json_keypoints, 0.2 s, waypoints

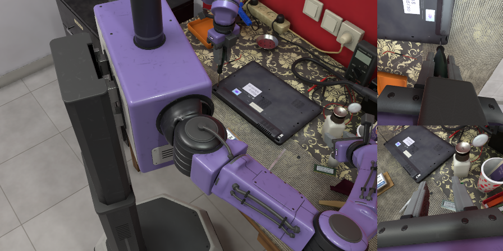R 512 -168 178, 20 79 -58, 97 -24 0, 42. L 347 260 162, 0 -1 -100, -96 -27 1, 23. Base. Camera -107 -685 1096, 21 59 -78, 94 -34 -1
{"right": {"points": [487.9, -263.7, 246.9, 481.4, -160.9, 177.9, 541.7, -175.9, 177.8]}, "left": {"points": [347.7, 261.2, 281.9, 326.5, 254.5, 162.0, 368.0, 266.4, 161.8]}, "base": [0.0, 0.0, 0.000]}

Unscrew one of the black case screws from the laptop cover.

{"right": {"points": [487.4, -263.2, 246.8, 480.8, -160.5, 177.8, 541.0, -175.4, 177.7]}, "left": {"points": [348.3, 263.8, 279.9, 339.9, 256.5, 160.0, 355.5, 269.5, 159.8]}, "base": [0.1, 0.0, 0.000]}
